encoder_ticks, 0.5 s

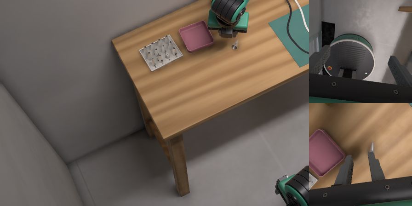R joints 7 86 -41 105 67 -69 -30, 362 -599 853, -13 -19 -97, -82 58 0, 29. L joints 56 13 -74 98 -122 100 -103, 499 -37 929, 0 0 -100, 0 -100 0, 110. Torso joints 739. Camera 817 134 2186, -11 -42 -90, -90 43 -10
2123,3027,1577,3239,2815,1264,1701,29,2685,2192,1204,3160,656,3190,881,110,739

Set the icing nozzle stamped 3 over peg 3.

2040,3144,1484,3242,3018,1642,1721,29,2685,2191,1203,3160,656,3190,881,110,739
